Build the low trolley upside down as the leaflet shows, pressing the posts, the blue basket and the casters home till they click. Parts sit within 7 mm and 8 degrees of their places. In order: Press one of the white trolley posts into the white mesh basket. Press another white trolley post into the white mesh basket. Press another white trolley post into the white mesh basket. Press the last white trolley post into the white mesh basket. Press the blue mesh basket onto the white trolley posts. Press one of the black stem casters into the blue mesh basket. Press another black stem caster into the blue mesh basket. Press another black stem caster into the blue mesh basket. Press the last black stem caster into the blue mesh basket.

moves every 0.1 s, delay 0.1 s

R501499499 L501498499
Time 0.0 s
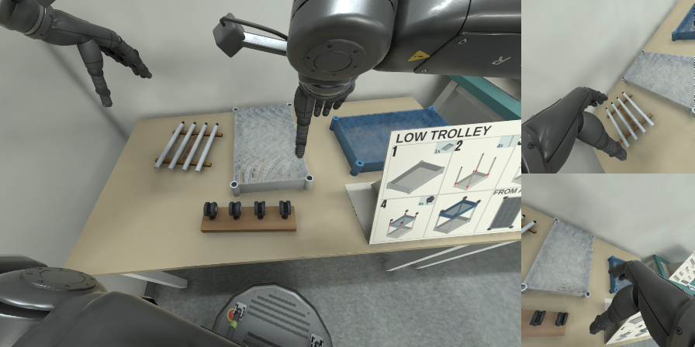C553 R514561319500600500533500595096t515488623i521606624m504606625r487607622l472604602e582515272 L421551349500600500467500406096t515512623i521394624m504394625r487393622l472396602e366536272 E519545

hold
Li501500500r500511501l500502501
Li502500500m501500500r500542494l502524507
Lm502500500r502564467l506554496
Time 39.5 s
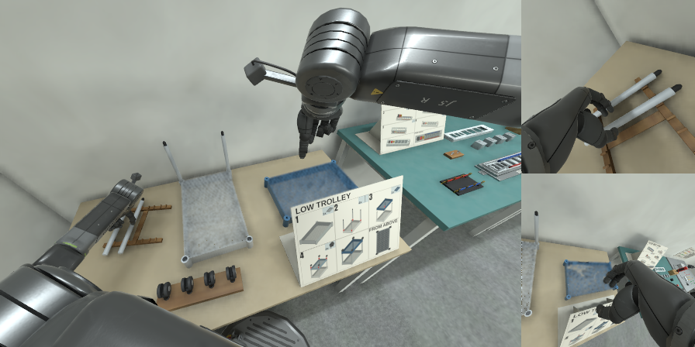C545 R521566337500600500534500594044t515517624i524577625m506576625r490540566l479539560e586522281 L362670348500600500600500510028t515475624i524432625m507432625r490460566l479461559e383606272 E519545

L501515500t500498500i499501500
L501507499t500500501i500501500
Lt500497500i500501500m500501500
Lt501491498i499505499m500505499r500499498l500500498
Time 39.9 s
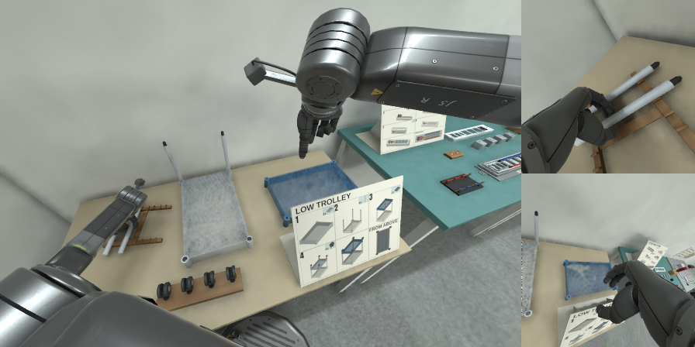C545 R521566337500600499534500594044t515517624i524577625m506576625r490540566l479539560e586522281 L362676348500600501600500510024t515473624i524434625m506434625r490460566l479461559e386609273 E519545

Lt500499500i500501500m500500501r500500501l500500501
Lt500502500i500499500r500500501
Lt500505501l500500501
Lm500499500
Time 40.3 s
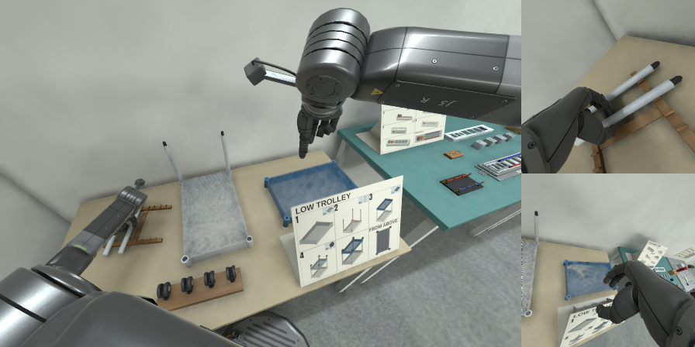C545 R521566337500600499534500594044t515517624i524577625m506576625r490540566l479539560e586522281 L362676348500600501600500510021t515471624i524435625m507435626r490460566l478461560e386609273 E519545

hold
Lt500495500i500504500m500506499
hold
Lm500505500
Lt500496500i500504500m499500500
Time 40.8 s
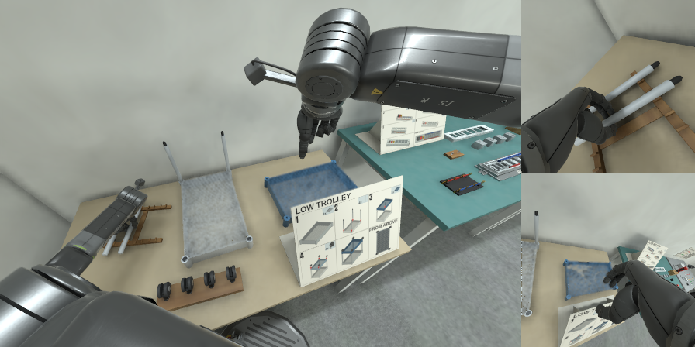C545 R521566337500600499534500594044t515517624i524577625m506576625r490540566l479539560e586522281 L362676348500600501600500510016t515469624i524437625m507439625r490460566l478461559e386609273 E519545

Lt500501500i500504500m500499500
Li500504500
Lt500495498i499501499m500503499r500500499
Lt501487497i499503499m500506498r500500497l501500498
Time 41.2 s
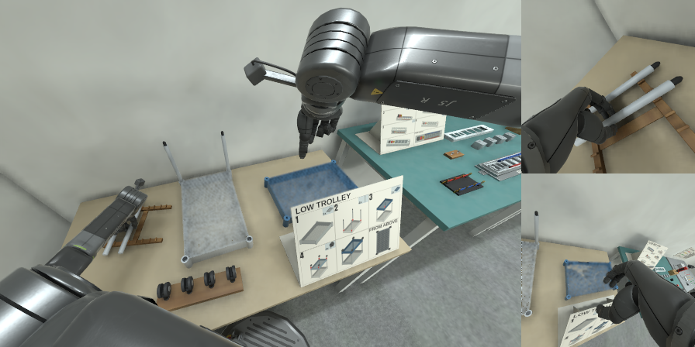C545 R521566337500600499534500594044t515517624i524577625m506576625r490540566l479539560e586522281 L362676348500600501600500510016t515470625i524440626m506438625r490460566l478461559e386609273 E519545

Lt502481494i499505498m499509497
Li499507498r500500497l501499497
L501490500i499508497m499509496r500500497
L501475500t501485495r500500497l500500498e490489499
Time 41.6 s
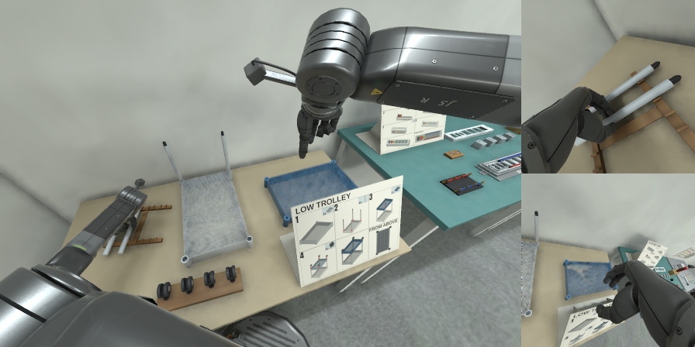C545 R521566337500600499534500594044t515517624i524577625m506576625r490540566l479539560e586522281 L363676348500600501600500509012t515466624i524439625m506439625r490460563l479460556e386609272 E519545

L505460499501502498500r500500497l500500498
L514452497504506494500r500500497l500500498
L527454494507511489500
L538461492510517485500t501484495m500508497r500499497l500499498
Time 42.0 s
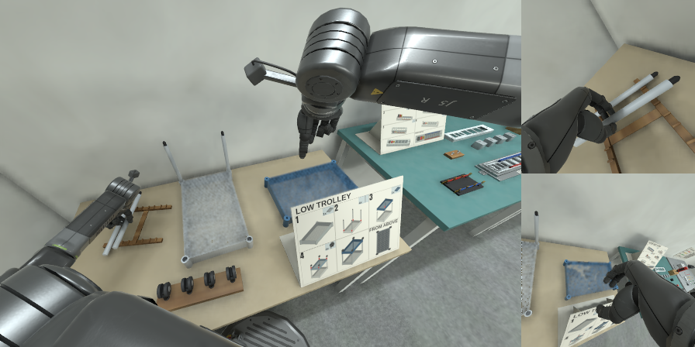C545 R521566337500600499534501594044t515517624i524577625m506576625r490540566l479539560e586522281 L368660347507600505600493502012t515466624i524439625m506440625r490460559l479460554e380603267 E519545

L546467491512520482500
L548470491513521481500
L548470492514521480500r499499499l500499498e504506464
L548472492514521480500e506506467
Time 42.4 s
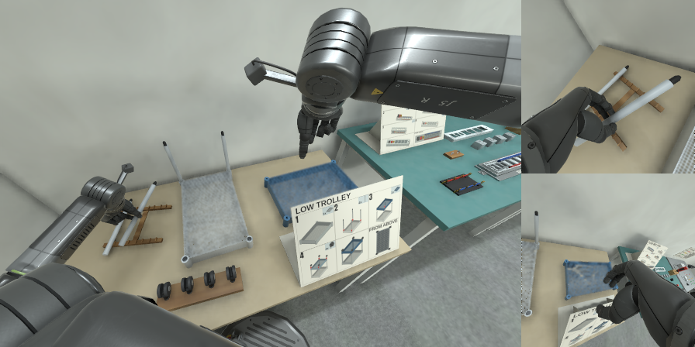C545 R521566337500600499534500594044t515517624i524577625m506576625r490540566l479539560e586522281 L386648344534593516592471473012t515466624i524439625m506440625r490459557l478459552e379604252 E519545

L548472493514521480500
L548472493514521480500r500499499
L549473493514521480500
L550476494513521480500
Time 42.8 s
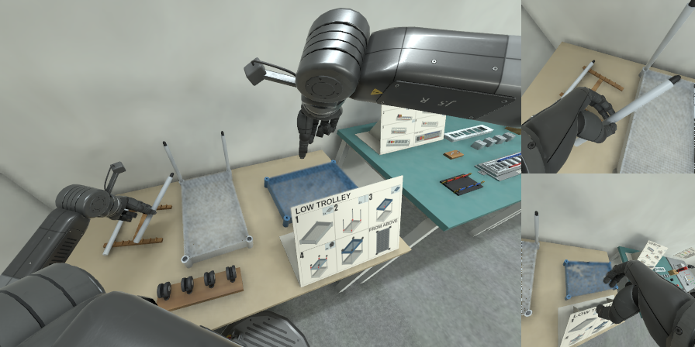C545 R521566337500600499534500594044t515517624i524577625m506576625r490540566l479539560e586522282 L406637341561577518570457443012t515466624i524439625m506440625r490458556l478458551e382607242 E519545

L551480494513521480500
L552485495514521480500
L553491495514521480500
L555495495513521480500
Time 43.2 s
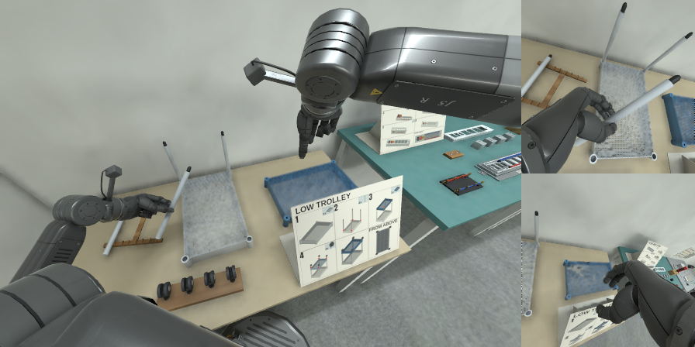C545 R521566337500600500534500594044t515517624i524577625m506576625r490540566l479539560e586522282 L426630339583556509539455420012t515466624i524439625m506440625r490458556l478458551e388612238 E519545

L556499495513520480500
L557502495514520480500
L558504495514521480500
L559506495513521480500
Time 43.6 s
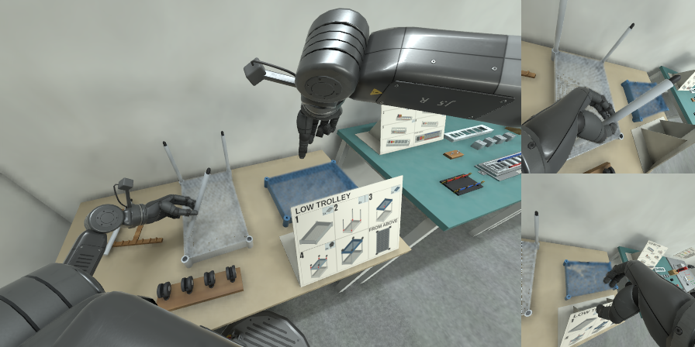C545 R521566337500600500534500594044t515517624i524577625m506576625r490540566l479539560e586522282 L448629335594532492504465406012t515466624i524439625m506440625r490458556l478458551e397620239 E519545

L559507496513521480500
L559507496513520480500
L559508496513520481500
L559510495513520481500
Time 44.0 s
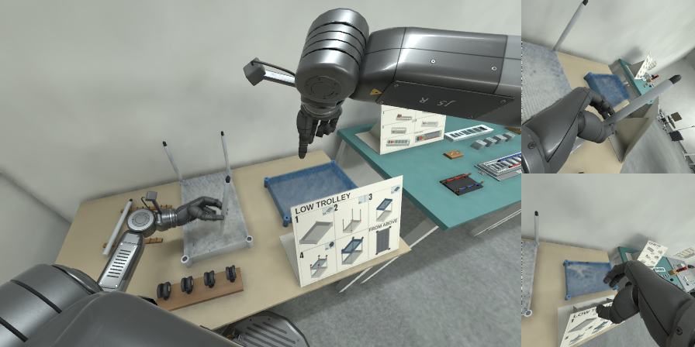C545 R521566337500600500534500594044t515517624i524577625m506576625r490540566l479539560e586522282 L471631333595510469470485406012t515466624i524439625m506440625r490458556l478458551e410630247 E519545

L547514496511516485500
L529519497507510491500
L513519499503504497500
L504513499
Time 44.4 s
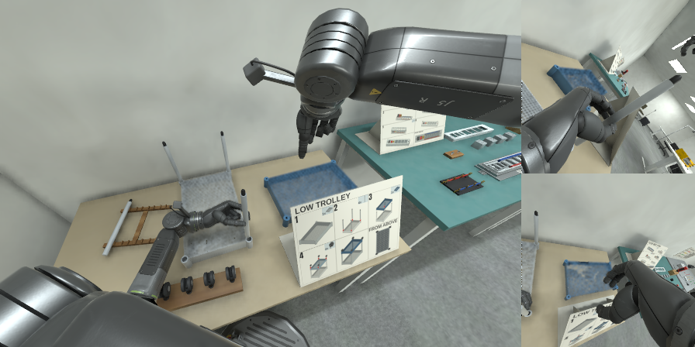C545 R521566337500600499534500594044t515517624i524577625m506576625r490540566l479539560e585522281 L483638331589500455455500411012t515466624i524440625m506440625r490458556l478458551e421634254 E519545

L502507499
L501503499
hold
hold
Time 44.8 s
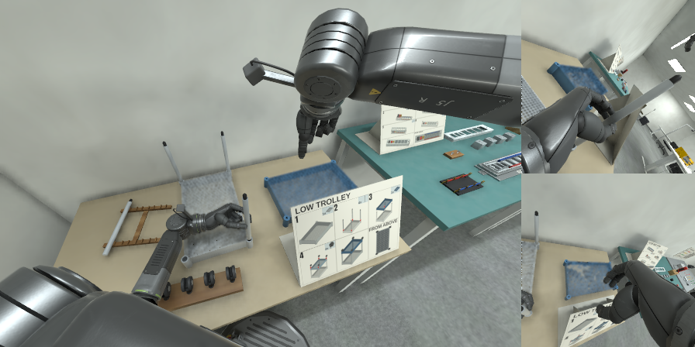C545 R521566337500600499534500594044t515517624i524577625m506576625r490540566l479539560e585522282 L484640331589500455455500411012t515466624i524440625m506440625r490458556l478458551e422634255 E519545

hold
Lm500509496r500501503
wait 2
Lr500501502
hold
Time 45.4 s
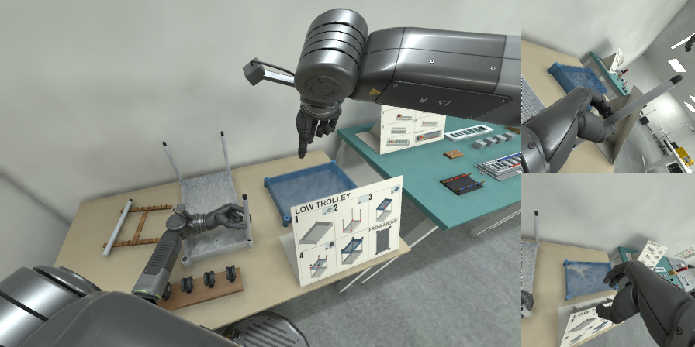C545 R521566337500600499534500594044t515517624i524577625m506576625r490540566l479539560e585522282 L484640331589500455455500411012t515466624i524440625m507440625r490460560l478458551e421634255 E519545

Lr500502501
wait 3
L501502500
L501505501
L501506501
L501505500
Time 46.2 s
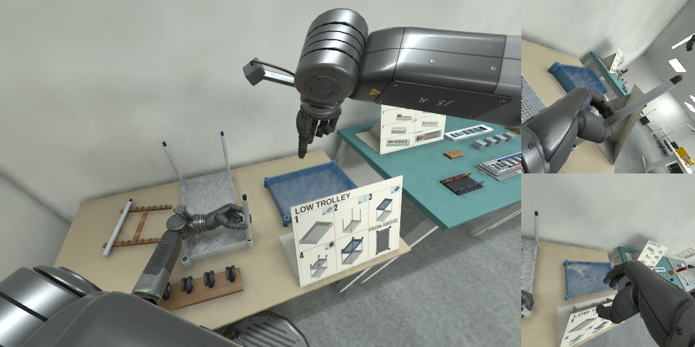C545 R521566337500600499534500594044t515517624i524577625m506576625r490540566l479539560e585522282 L484641331589500455455500411012t515466624i524440625m507440625r490461560l478458551e422634255 E519545

L500506499500501501500
L501506499
hold
hold
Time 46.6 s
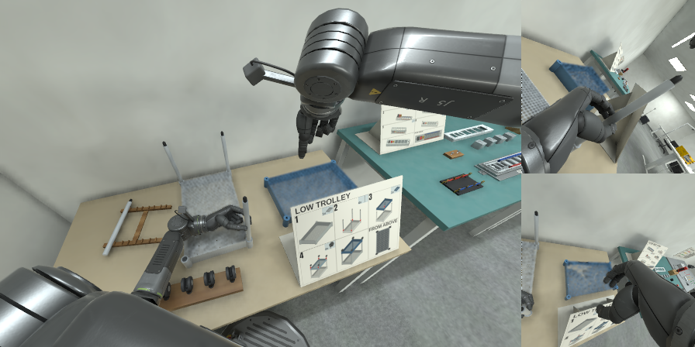C545 R521566337500600499534500594044t515517624i524577625m506576625r490540566l479539560e585522282 L483643331589501454454500411012t515466624i524440625m507440625r490461560l478458551e422634256 E519545

hold
L500507499t500494499i500501500m499503499r500499506l501503508
L500515499t502480493i498508497m499509496r500499504l501503507
L501517499t504466484i497515494m498516492r500498500l501501503
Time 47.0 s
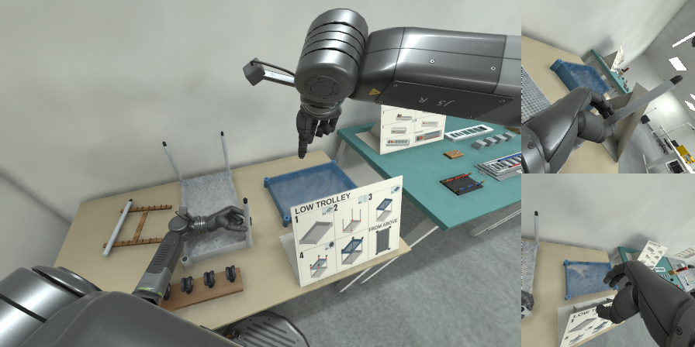C545 R521566337500600499534500594044t515517624i524577625m506576625r490540566l479539560e585522282 L483646331589501454454500411013t515467624i524439625m507439625r490461563l479460555e422634256 E519545

L501514500t505462480i497518492m499518490r500500497l500499498
L501512500t505463481m499519491r500500497
L500515499i497519492r500500497l500500498
Lt501464482l500499498
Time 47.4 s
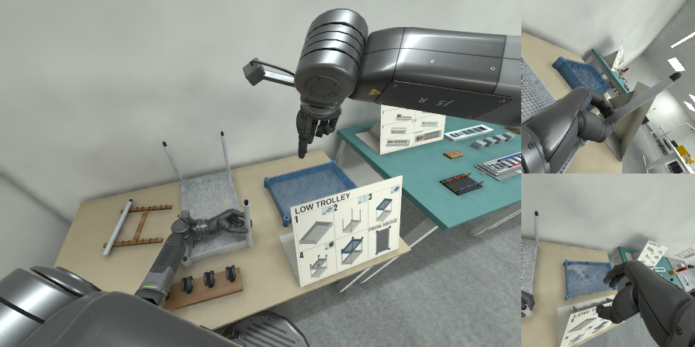C545 R521566338500600500534500594044t515517624i524577625m506576625r490540566l479539560e585522282 L484650332589500454454501411010t519465624i524439625m508440625r490460561l479460554e424635258 E519545

Lt501464481i497518493r500499497l500499498
L500503499
L501498499r500499498l500499498
L501497499
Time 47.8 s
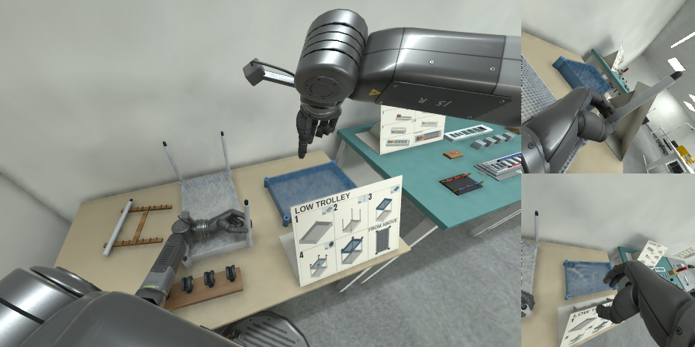C545 R521566337500600500534500594044t515517624i524577625m506576625r490540566l479539560e585522282 L484650332589500454454501411010t520465624i525439625m508439625r490459558l478459553e424635258 E519545

hold
Lt502464481r499499499
hold
hold
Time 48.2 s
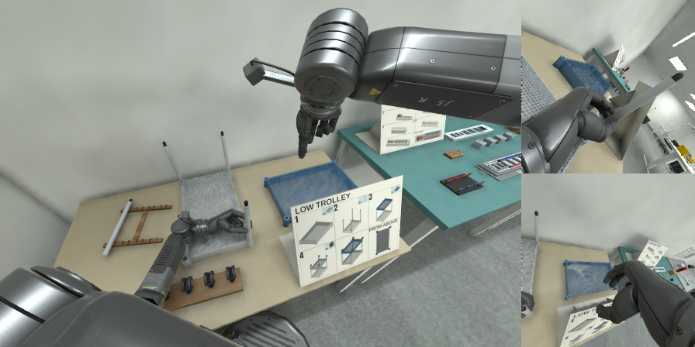C545 R521566337500600499534500594044t515517624i524577625m506576625r490540566l479539560e585522282 L484650331589501454454500411010t519465624i525439625m508439626r490458557l478458551e424634257 E519545

Lt500480493i498509497m498510496
Lt501500500i500500501m500501500r501500500
Lt500501500i500499500m500499500
Lt500501500i500498500m501498500
Lt500501499i500498499m500498499
Lt500502499i500497499m500497499
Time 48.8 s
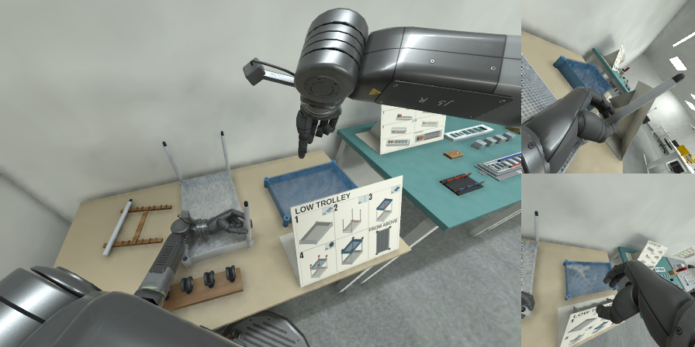C545 R521566337500600499534500594044t515517624i524577625m506576625r490540566l479539560e585522282 L484650331589501454454500411016t519468625i524437625m508437626r491458557l478458551e424634257 E519545

Lt498509500i500492500m500493500r500502503l501502502
L498499500t497509500m499493500r499502506l500501503
L487499506l500502506
L472499512499498501500t498503500i499499500
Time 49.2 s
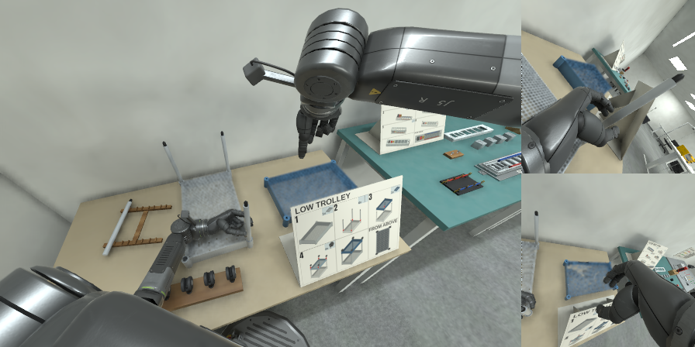C545 R521566337500600499534500594044t515517624i524577625m506576625r490540566l479539560e585522282 L483650332589501454454500411030t517476624i524430625m507431625r490460561l478459553e423634257 E519545

L457500514496494505500r500500502l500500502
L448502510493489510500t499500500r500500502l501500502
L445503505490484515500r500500502l501501502
L446503502488481518500r500500502l501501503
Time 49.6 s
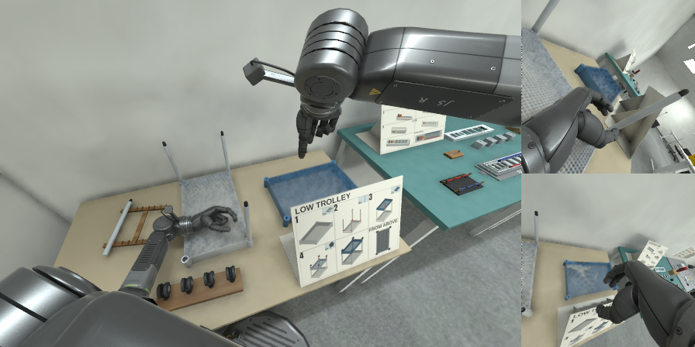C545 R521566337500600499534501594044t515517624i524577625m506576625r490540566l479539560e585522281 L463651337594508466467487407033t516477624i523430625m507429625r490460564l479461558e413631255 E519545

L448503501488480519500r500500502
L448502501488480518500
L448502501488480518500
L449503502487481518500
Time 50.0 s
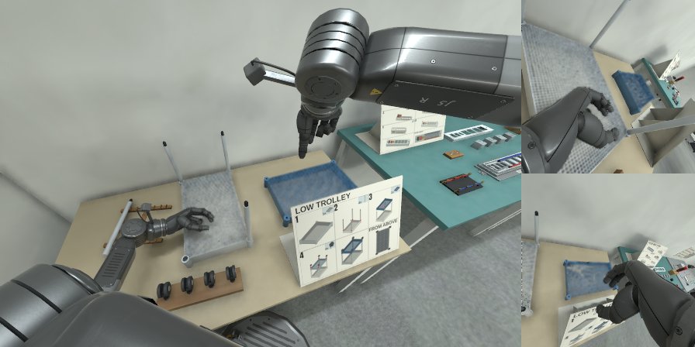C545 R521566337500600500534500594044t515517624i524577625m506576625r490540566l479539560e586522282 L445653339596526486494469405033t516477624i523430625m507429625r490460566l479461560e403626246 E519545

L449503502487481518500e475480484
L449503502487480518500
L450503502488480519500
L450502503488480519500
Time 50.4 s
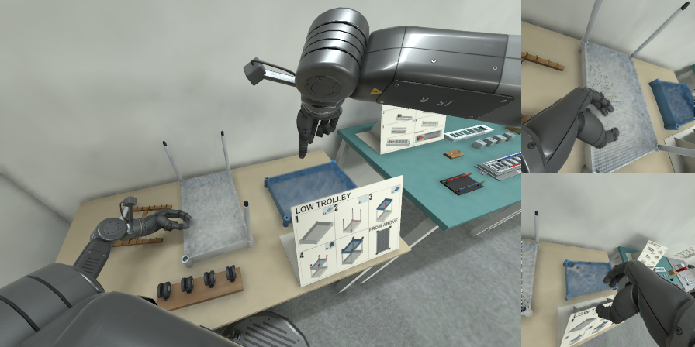C545 R521566337500600499534500594044t515517624i524577625m506576625r490540566l479539560e586522282 L423656341586550506532456416033t516477624i523430625m507429625r490460566l479461560e391615238 E519545

L450503503487480519500
L450503503487480518500
L451503503487480518500
L451504504487480519500
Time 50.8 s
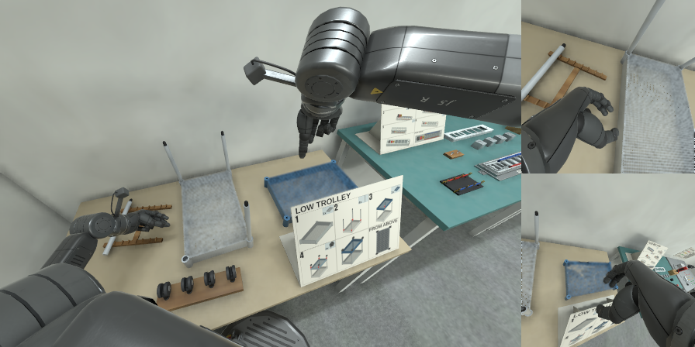C545 R521566337500600500534500594044t515517624i524577625m506576625r490540566l479539560e586522282 L404657342570569516559455434033t516477624i523430625m507429625r490460566l479461560e386611239 E519545

L452504504487481519500
L451504505487481519500
L451504504486480519500
L451505504486479519500
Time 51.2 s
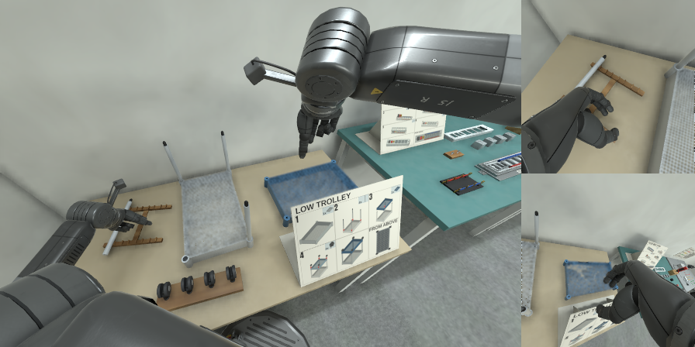C545 R521566337500600500534500594044t515517624i524577625m506576625r490540566l479539560e586522282 L382660344543589517586465463033t516477624i523430625m507429625r490460566l479461560e382607247 E519545

L451505505487480519500
L452506505487480518500
L453505505487481518500e496491540
L456505504488482517500e498491540
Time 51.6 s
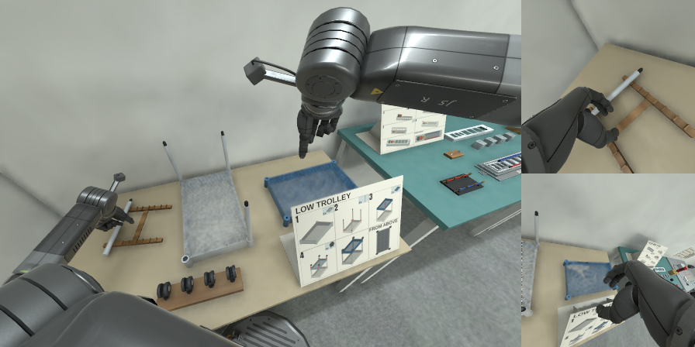C545 R521566337500600500534500594044t515517624i524577625m506576625r490540566l479539560e586522281 L361663346516598510598484492033t516477624i523430625m507429625r490460566l479461560e380605260 E519545

L466503503490486514500
L477502502493490509500
L488500501496494505500
L494499500498497503500
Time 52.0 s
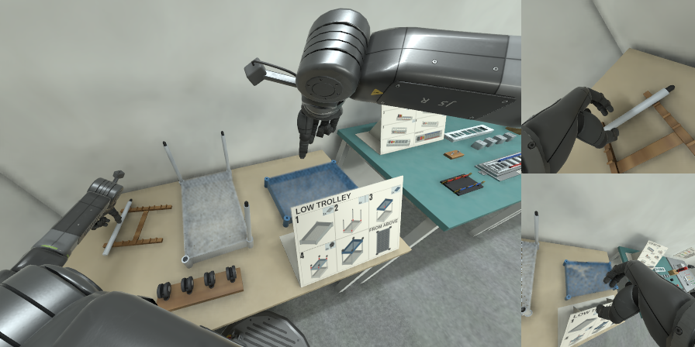C545 R521566337500600499534500594044t515517624i524577625m506576625r490540566l479539560e586522281 L350664347502600501600498508033t516477624i523430625m507429625r490460566l479461560e381603270 E519545

L499499499
hold
hold
L499512498t499496500i500504500m500505500
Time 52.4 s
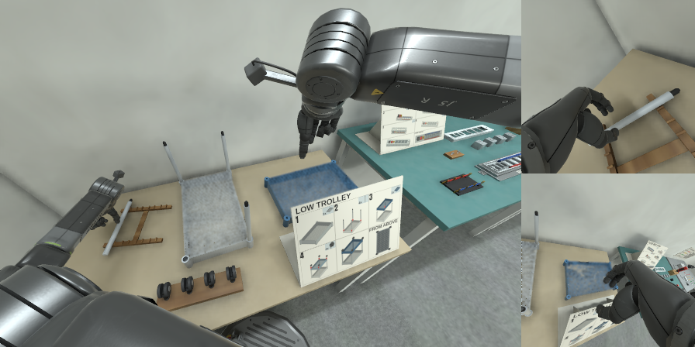C545 R521566337500600500534500594044t515517624i524577625m506576625r490540566l479539560e586522281 L349664347500600500600500509033t516477624i523430625m507429625r490460566l479461560e381603271 E519545

L497524497500499501500
L498529497t500496500i500504500
L499523498t500497500i500501500l500500499
L500514499t500499500i500501500l500500499
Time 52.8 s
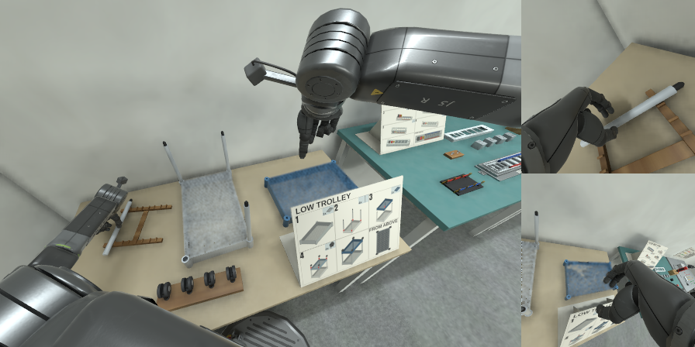C545 R521566337500600499534500594044t515517624i524577625m506576625r490540566l479539560e586522281 L348674346500600500599500510024t515473624i523434625m507434625r490460566l479461560e384607272 E519545

L501507499t500497499i500501499m500502499
Lt500500501i500500501m499500500l500500501
Ll500500501
Lt500501501i500500501m500499501
hold
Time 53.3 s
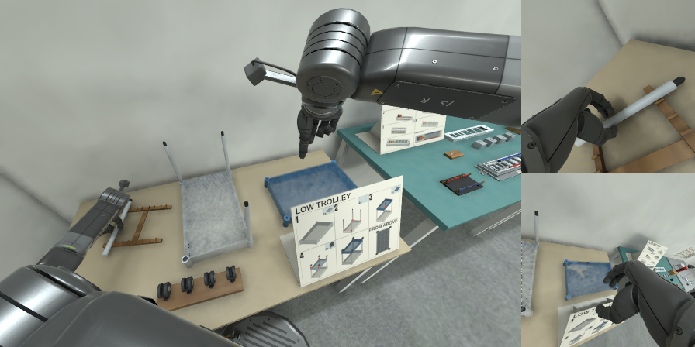C545 R521566337500600499534500594044t515517624i524577625m506576625r490540566l479539560e586522281 L348676346500600500599500510023t515472625i523434626m506434626r490460566l478461560e385608272 E519545

hold
Lt500493500i500507500m500506500
L501499499500500499500
Lt500495499i500507499m500506499
Li500503499m500501499
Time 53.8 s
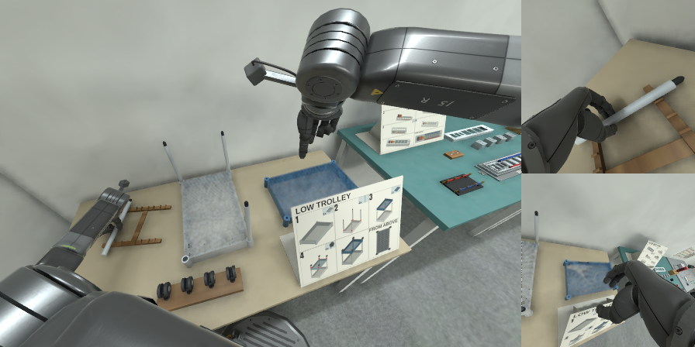C545 R521566337500600499534500594044t515517624i524577625m506576625r490540566l479539560e586522281 L348676346500600500599500510015t515468625i524439626m506439626r490460566l478461560e385608272 E519545

Lt501491497i499505498m500504498r500500499l501500499
Lt501483495i499507498m500506498r500500497l501500497
Lt502479494i498509497m499508497
L501496500t502481494r500500497l501500497
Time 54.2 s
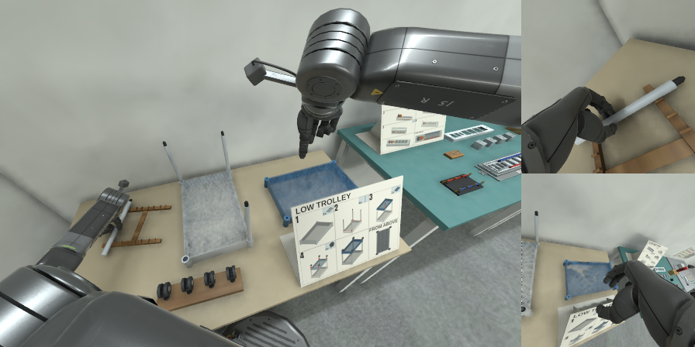C545 R521566337500600499534500594044t515517624i524577625m506576625r490540566l479539560e586522281 L348676346501600500599499510012t515467624i524440626m507439625r490460564l479461558e385608272 E519545

L501483500i498510496r500500497l501499497
L501469499501501500500
L507458496504503498500r500500497l500500498
L515458491507507494500i499510497r500500497l500500498e483486469
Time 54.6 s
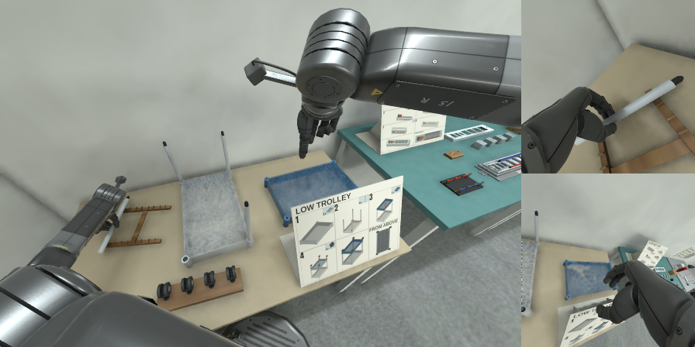C545 R521566337500600499534501594044t515517624i524577625m506576625r490540566l479539560e586522281 L349667346501600502600498509012t515466624i523440626m506439625r490460561l479460555e381605268 E519545

L526466487512512490500e487492455
L533476483516516486500e496500445
L537484480518517485500r500499498l500499498e505507441
L537485480518517484500e511507442
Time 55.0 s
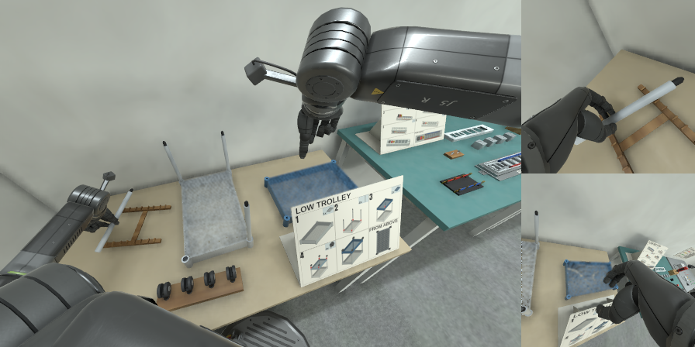C545 R521566337500600499534500594044t515517624i524577625m506576625r490540566l479539560e586522281 L361657341519596519598483488012t515466624i524440626m506439625r490460558l479460553e379604249 E519545

L537486481518517484500e515506446
L537486482518518484500e517504450
L537487482519518484500r500499499l500499499e517502453
L538487483519518484500e517499457
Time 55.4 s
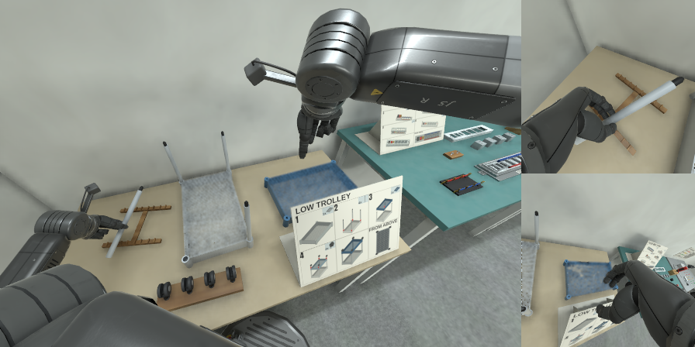C545 R521566337500600499534500594044t515517624i524577625m506576625r490540566l479539560e586522282 L376651334545583533586469460012t515466624i524440626m506439625r490459557l478459551e385605229 E519545

L537487483519517484500e516496462
L538487483519517484500r499498499
L538488484519517484500
L537488485518518484500
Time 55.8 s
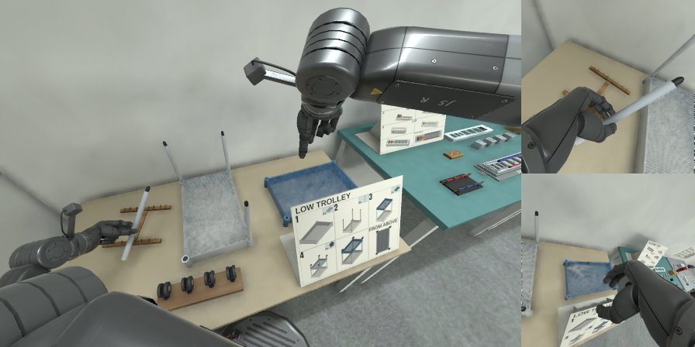C545 R521566337500600500534500594044t515517624i524577625m506576625r490540566l479539560e586522282 L391645328568562538567466434012t515466624i524440626m506439625r490457556l478458551e391604216 E519545

L537489485518518484500
L538489485519518484500
L539489486519518483500
L540488486519518483500
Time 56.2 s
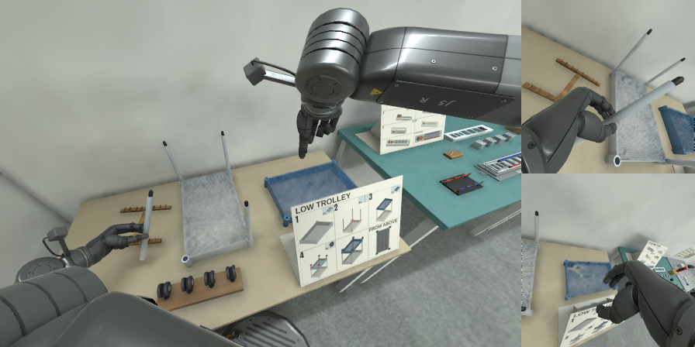C545 R521566337500600500534500594044t515517624i524577625m506576625r490540566l479539560e586522282 L406640321587537532543473414012t515466624i524440626m506439625r490457556l478458551e400609211 E519545

L540488486518518484500
L540488486519518484500
L539490487518517485500
L536495488517516486500
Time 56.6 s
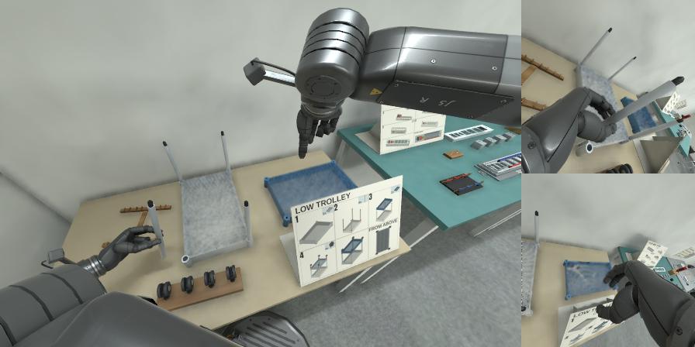C545 R521566337500600500534500594044t515517624i524577625m506576625r490540566l479539560e586522282 L419635316597514518520488403012t515466624i524440626m506439625r490457556l478458551e408616213 E519545

L526505492512512490500e509512512
L514515496506507494500e498504509
L505516499e494500505
L502510500
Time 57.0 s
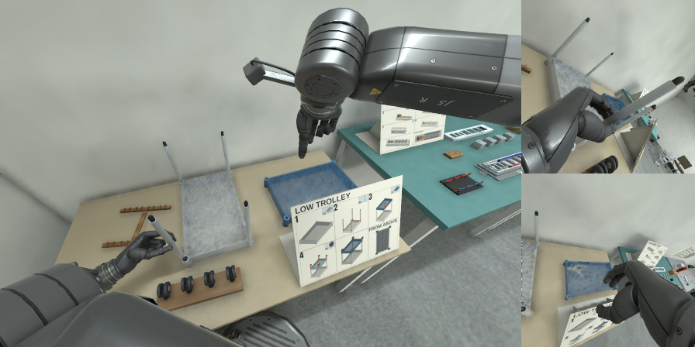C545 R521566337500600500534500594044t515517624i524577625m506576625r490540566l479539560e586522282 L428638312600500505505500400012t515466624i524440626m506439625r490457556l478458551e411621217 E519545

hold
L502501500
hold
hold
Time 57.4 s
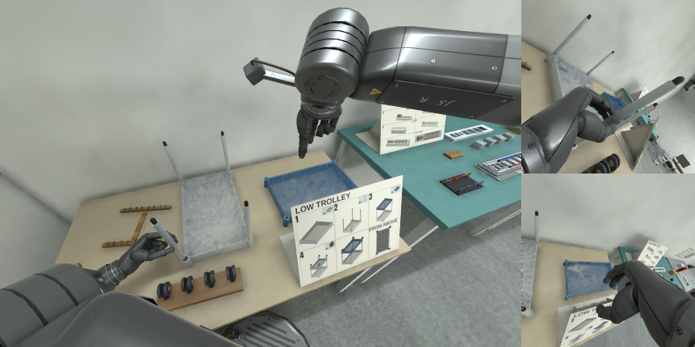C545 R521566337500600500534500594044t515517624i524577625m506576625r490540566l479539560e586522282 L428640312600500505505500400012t515466624i524440626m506439625r490457556l478458551e411621218 E519545

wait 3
L501499501
Lt502483494i498511496m500509496
hold
hold
Lm500508496r500501503
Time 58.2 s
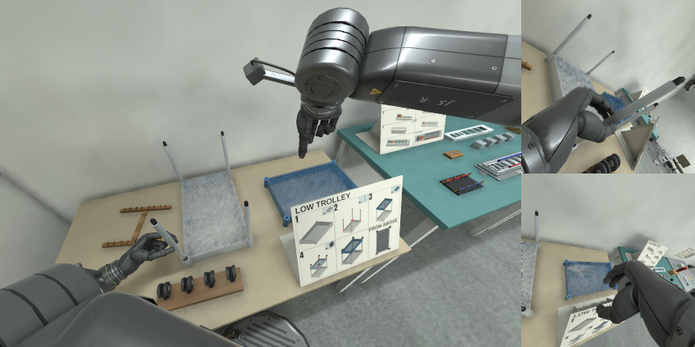C545 R521566337500600500534500594044t515517624i524577625m506576625r490540566l479539560e586522282 L428640312600500505505500400012t515467624i524440626m506440625r490457556l478458551e411621218 E519545

hold
hold
Lr500501502
Lr500502501
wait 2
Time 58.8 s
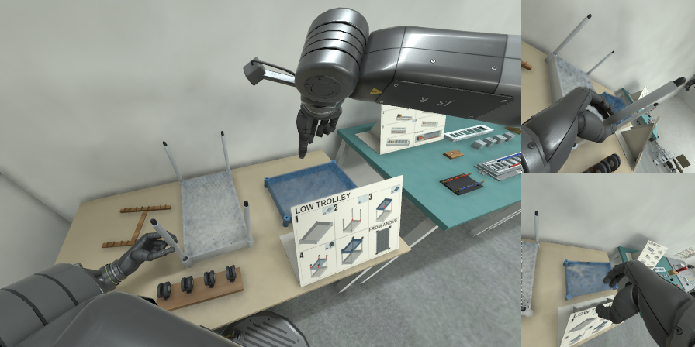C545 R521566337500600500534500594044t515517624i524577625m506576625r490540566l479539560e586522282 L428640312600500505505500400012t515467624i524441626m507440625r490459559l478458551e411621218 E519545

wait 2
L501503502498500500500
L501506504497500499500
L502507504497500499500
L502506502
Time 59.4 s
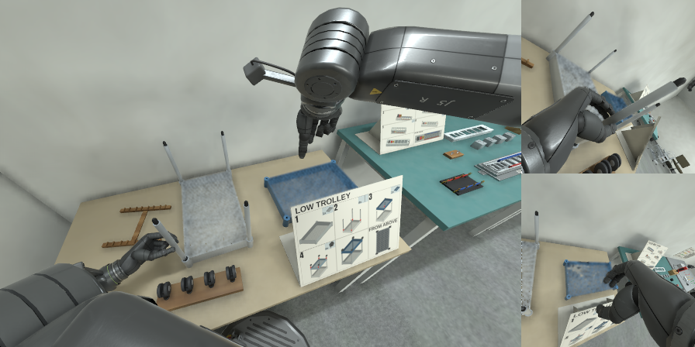C545 R521566337500600500534500594044t515517624i524577625m506576625r490540566l479539560e586522282 L428642313600499505505497400012t515467624i524441626m507440625r490460559l478458551e411622219 E519545

L501506500
L501506500
hold
hold
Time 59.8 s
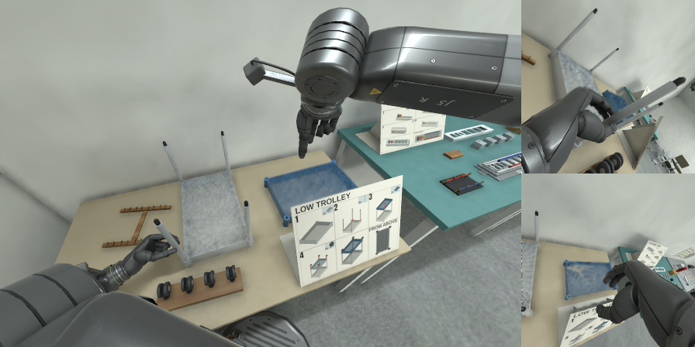C545 R521566337500600500534500594044t515517624i524577625m506576625r490540566l479539560e586522282 L428644313600499505505496400012t515467624i524441626m507440625r490460559l478458551e412622220 E519545

hold
L501507500t501493498i500504499m499502499r500500507l501502509
L501515500t502479492i498511496m499509496r500500504l501502507
L501518501t504465484i497517493m499516492r500499501l501501503
L501515501t505461480i496520491m499518490r500500497l500500498
